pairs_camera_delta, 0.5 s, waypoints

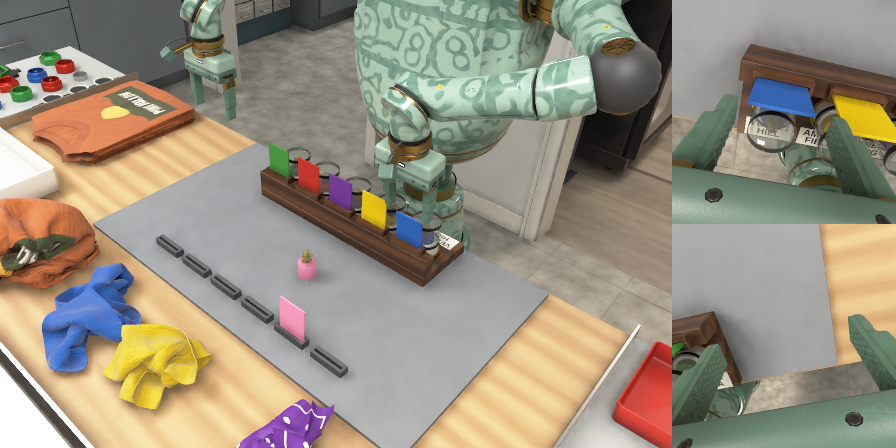R -259 -252 1313, -1 79 61, -74 -42 53, 95. L 126 -30 1069, 6 74 67, -74 -42 53, 69. Base. Camera 1646, 2 -79 -61

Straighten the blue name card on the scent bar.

R: position x=+0 y=+0 z=+0 | L: position x=+6 y=+43 z=+37 rotation rx=+0.6 ry=+0.4 rz=-0.6 | base forward=+0 left=+0 turn_left=+0.0
